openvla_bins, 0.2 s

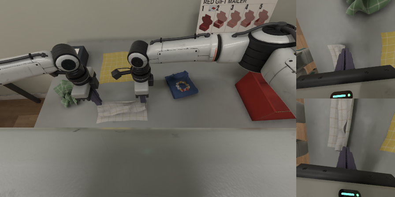R -25 5 572, 0 52 85, -6 -85 52, 2. L -235 17 565, 1 52 85, -6 -85 52, 2. Base. Head 0 62. Camera 566, 0 -47 -88

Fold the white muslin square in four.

128 120 119 134 128 128 0 127 121 118 134 127 129 0 128 128 128 128 128
